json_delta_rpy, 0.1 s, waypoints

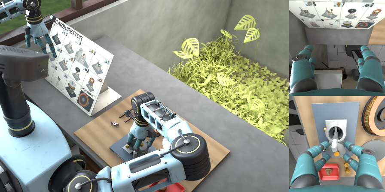R 417 -106 90, 0 -1 -100, 100 -4 0, 33, tips 19 -25 131, 19 24 131, -19 24 130, -19 -26 131. L 371 432 274, 0 0 -100, 0 -100 0, 112, tips 19 66 131, 19 -66 131, -19 -66 131, -19 66 131. Base. Camera -143 -593 1054, 55 48 -69, 69 -73 4

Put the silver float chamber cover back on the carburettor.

{"right": {"position": {"x": 0.0, "y": 0.1, "z": 0.0}, "rotation": {"roll": 0.1, "pitch": -0.4, "yaw": 0.7}, "grip": 0.34, "thumb": {"thumb_x": 0.0, "thumb_y": -1.8, "thumb_z": 0.0}, "index": {"index_x": 0.0, "index_y": 1.9, "index_z": 0.0}, "middle": {"middle_x": 0.0, "middle_y": 1.9, "middle_z": 0.0}, "ring": {"ring_x": 0.0, "ring_y": -1.6, "ring_z": -0.1}}, "left": {"position": {"x": 0.0, "y": -0.7, "z": 0.4}, "rotation": {"roll": 0.1, "pitch": -0.1, "yaw": 0.0}}, "base": {"forward": 0.2, "left": -0.2, "turn_left": 0.0}}
